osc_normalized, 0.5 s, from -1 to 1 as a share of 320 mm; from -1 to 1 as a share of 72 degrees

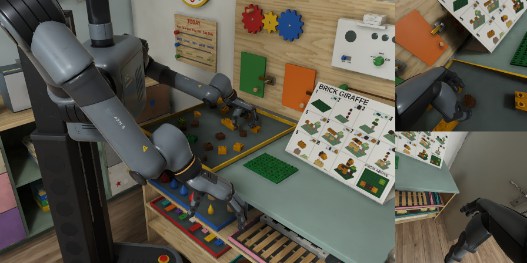R 395 -315 889, 0 0 -100, 100 0 0, 96, tips 17 -13 122, 29 106 123, 6 107 125, -18 107 121. L 461 424 756, 1 0 -100, -92 -38 -1, 50, tips 17 -13 123, 27 -80 125, 6 -80 125, -13 -40 67. Base. Camera 438 -987 1464, -11 88 -47, 99 12 -1

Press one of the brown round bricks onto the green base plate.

[0.000, 0.000, 0.000, 0.000, 0.000, 0.000, -1.00, 0.000, 0.000, 0.000, 0.000, 0.000, 0.000, 0.000, 0.000, 0.000, 0.000, 0.000, 0.000, 0.001, -0.001, -0.058, 0.005, 0.005, 0.000, 0.18, 0.000, -0.016, 0.000, 0.000, 0.016, 0.000, 0.000, 0.016, 0.000, 0.000, 0.000, 0.000, 0.000, 0.000, 0.000]
